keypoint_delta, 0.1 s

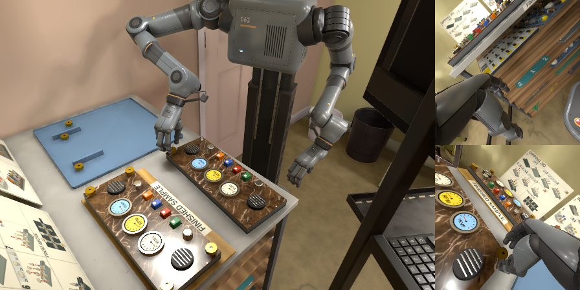R -147 588 784, -1 100 1, -46 0 -89, 34, tips 16 21 124, 26 72 125, 6 72 125, -13 40 65. L 333 751 816, 0 100 0, 83 0 56, 80, tips 17 2 123, 28 -94 124, 6 -95 125, -17 -96 121. Base. Camera 1533, 1 60 80, 100 -1 0

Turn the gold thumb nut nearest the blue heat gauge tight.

R500500501478500509520500488t500499500i500500500m500500500r500500501 L500500500504500502496500497t500500500m500501500r500500500 B500500500
